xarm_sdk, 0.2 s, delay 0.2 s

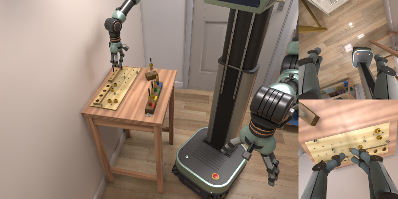R 303 -542 169, 3 2 -100, 95 30 4, 13, tips 0 -16 146, 12 15 147, -12 15 147. L 524 334 269, 0 0 -100, 0 -100 0, 126, tips 0 75 145, 12 -74 147, -12 -74 147. Base. Camera 972 410 850, -52 -56 -65, -69 72 -6
right.set_servo_cartesian([303.4, -541.9, 168.6, 177.7, -0.5, 107.2])
right.set_gripper_position(90)
right.move_thumb(0.0, -15.8, 146.0)
right.move_index(11.5, 14.6, 147.1)
right.move_middle(-11.5, 14.6, 146.6)
left.set_servo_cartesian([524.2, 333.8, 268.8, 180.0, 0.1, 0.0])
left.set_gripper_position(850)
left.move_thumb(0.0, 75.1, 145.4)
left.move_index(11.5, -74.1, 146.5)
left.move_middle(-11.5, -74.1, 146.5)
base.move(0.0, 0.0, 0.0)

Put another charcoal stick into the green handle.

right.set_servo_cartesian([277.2, -636.0, 137.9, 177.5, 0.1, 91.0])
right.set_gripper_position(89)
right.move_index(11.5, 14.7, 147.1)
right.move_middle(-11.5, 14.5, 146.5)
left.set_servo_cartesian([524.1, 333.9, 268.8, 179.9, 0.1, 0.0])
base.move(0.0, -0.1, 0.0)
